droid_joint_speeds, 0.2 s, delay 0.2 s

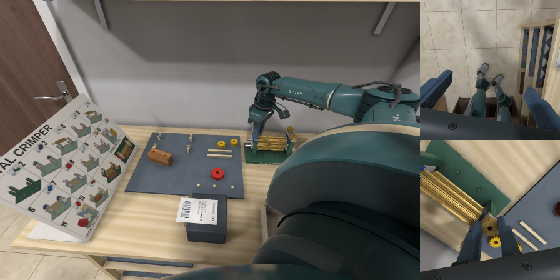R joints 36 81 -45 79 -96 81 167, 391 -576 129, 0 0 -100, -15 99 0, 24. L joints 101 77 -87 121 -81 100 -105, 360 329 299, 0 0 -100, 49 -87 0, 110. Torso joints 507. Base. Head -42 41. Camera 92 -57 593, 56 -51 -66, -67 -74 0

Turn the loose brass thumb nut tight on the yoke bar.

[0.00, 0.01, 0.00, 0.00, 0.01, -0.01, -1.53, 0.65, 0.00, 0.00, 0.00, 0.00, 0.00, 0.00, 0.00, 0.00, 0.000, 0.000, 0.000, 0.00, 0.00, 0.00]
